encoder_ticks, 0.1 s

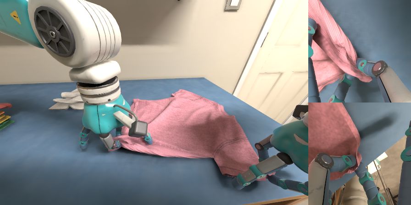R joints 81 60 -106 140 64 -65 -87, 267 -219 30, 0 0 -100, -99 -14 0, 0, tips 0 -15 121, 83 0 119, 0 -2 122, -76 0 122. L joints 82 38 -93 122 -105 73 -71, 319 99 45, 2 0 -100, -99 -12 -2, 0, tips 0 1 123, 75 0 122, 0 -12 123, -76 0 122. Torso joints 439. Base. Head 3 32. Camera 166 4 254, 85 4 -52, 5 -100 0
2969,2728,847,3640,2775,1307,1061,0,0,-15,121,83,0,119,0,-2,122,-76,0,122,2985,2485,995,3437,857,2879,1244,0,0,1,123,75,0,122,0,-12,123,-76,0,122,439,0,0,2048,2080,2407

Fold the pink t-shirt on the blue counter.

2969,2728,847,3640,2775,1307,1061,0,0,7,106,85,0,117,0,-32,90,-76,0,122,2979,2493,997,3468,859,2885,1282,0,0,-24,101,76,0,122,0,24,92,-76,0,122,439,0,0,2048,2079,2407
